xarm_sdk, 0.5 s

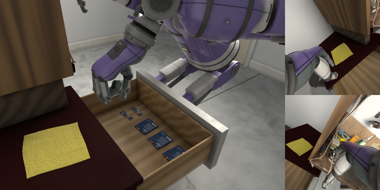R 582 7 423, 0 0 -100, 100 0 0, 96, tips 15 -12 123, 21 106 124, 4 106 125, -13 107 122. L 586 288 294, -5 1 -100, -99 15 5, 12, tips 16 -27 124, 16 -64 125, 6 -43 74, -10 -40 66. Camera 764 638 577, -48 -66 -57, -82 58 2
right.set_servo_cartesian([581.6, 7.2, 422.9, 179.9, 0.0, 90.0])
right.set_gripper_position(850)
right.move_thumb(14.9, -12.0, 123.1)
right.move_index(21.1, 105.6, 124.2)
right.move_middle(3.9, 106.3, 125.3)
right.move_ring(-12.6, 106.7, 121.6)
left.set_servo_cartesian([586.2, 288.2, 294.2, 177.1, 0.1, -98.5])
left.set_gripper_position(105)
left.move_thumb(15.6, -26.7, 123.7)
left.move_index(15.9, -63.8, 124.5)
left.move_middle(6.1, -43.3, 74.5)
left.move_ring(-10.1, -40.1, 66.0)

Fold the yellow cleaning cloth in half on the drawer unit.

right.set_servo_cartesian([581.7, 7.3, 422.8, 180.0, 0.0, 90.0])
left.set_servo_cartesian([653.3, 245.0, 224.5, 177.3, 0.0, -100.6])
left.set_gripper_position(120)
left.move_thumb(14.6, -26.6, 124.0)
left.move_index(14.9, -66.9, 124.9)
left.move_middle(6.1, -43.8, 74.7)
left.move_ring(-10.1, -40.6, 66.2)
